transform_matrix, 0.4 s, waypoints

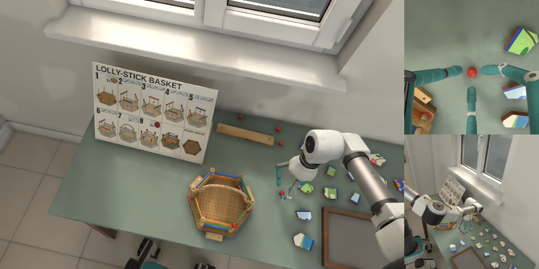R 516 -292 38, -13 0 -99, -50 -86 6, 34, tips 0 -23 200, 20 12 199, -20 12 199. Base. Camera 115 -75 972, 46 12 -88, 36 -93 6
matrix: 0.857 -0.498 -0.129 0.516 -0.502 -0.865 0.001 -0.292 -0.112 0.064 -0.992 0.038; gripper: 0.034; thumb: 0.000 -0.023 0.200; index: 0.020 0.012 0.199; middle: -0.020 0.012 0.199
base: 0.000 0.000 0.000

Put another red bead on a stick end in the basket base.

matrix: 0.858 -0.499 -0.125 0.512 -0.503 -0.864 0.000 -0.293 -0.109 0.063 -0.992 0.028; gripper: 0.031; thumb: 0.000 -0.020 0.200; index: 0.018 0.011 0.199; middle: -0.018 0.011 0.199
base: 0.001 0.000 0.000
